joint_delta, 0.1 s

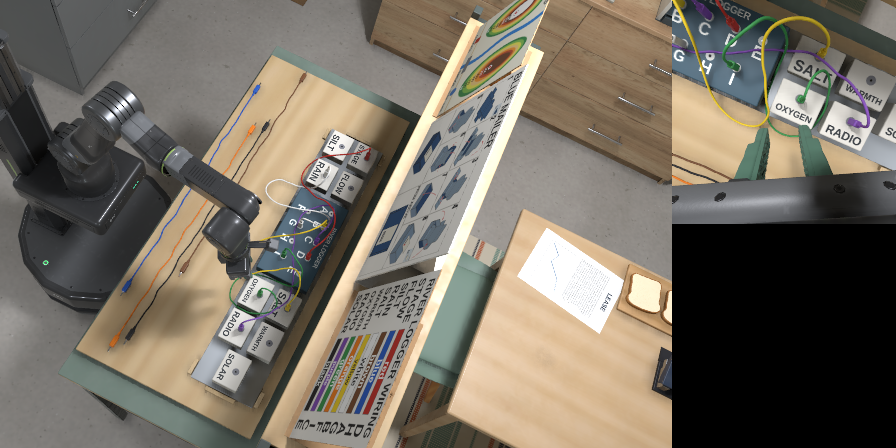R joints 11 35 47 9 87 -39, 655 -150 181, 21 11 -97, 47 -88 1, 30. Torso joints 305. Base. Camera 859 -644 1667, -4 43 -90, 90 41 16

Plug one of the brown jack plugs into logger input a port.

R483504493454577423500 B500500500
